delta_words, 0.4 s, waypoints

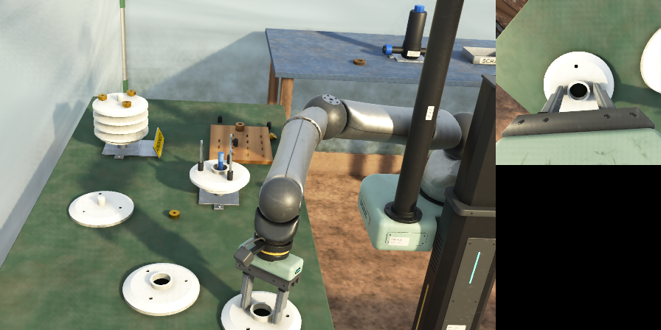R 72 743 829, -7 99 -12, -84 0 54, 58. Base. Camera 774, 3 47 88, 100 -6 0

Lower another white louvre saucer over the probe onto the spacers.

R right 1 close 40 B500500500
